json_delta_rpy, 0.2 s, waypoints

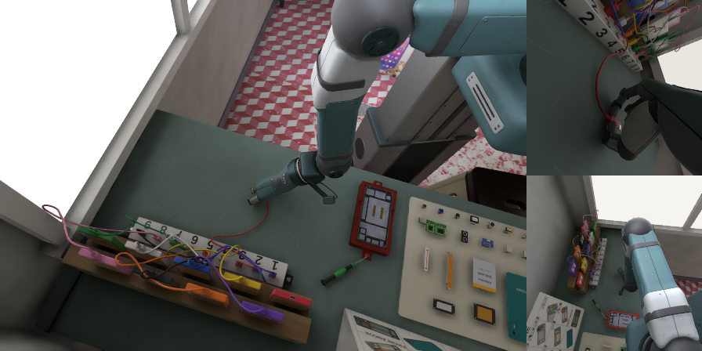R 5 -436 799, -32 -18 -93, 28 -96 10, 1, tips 18 35 106, 23 56 108, 6 45 62. Base. Camera 343 -538 1599, -43 13 -89, 14 99 7

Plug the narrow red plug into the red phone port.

{"arm": {"position": {"x": -1.1, "y": 1.0, "z": -3.3}, "rotation": {"roll": -1.4, "pitch": 7.1, "yaw": 6.6}, "grip": 0.00, "thumb": {"thumb_x": 1.6, "thumb_y": 10.6, "thumb_z": -5.2}, "index": {"index_x": -1.8, "index_y": -10.8, "index_z": -6.2}, "middle": {"middle_x": 0.0, "middle_y": -0.5, "middle_z": 0.7}}}
